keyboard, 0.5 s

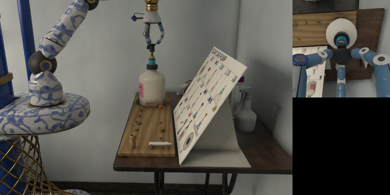R 28 136 1429, 0 100 1, 59 -1 81, 42, tips 0 -28 146, 26 15 146, -25 15 146. Base. Camera 476, 0 29 96, 100 1 0

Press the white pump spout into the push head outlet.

> d3 r25 s76 q4 z5 thumb 0 -4 1 index 1 0 1 middle -2 1 0
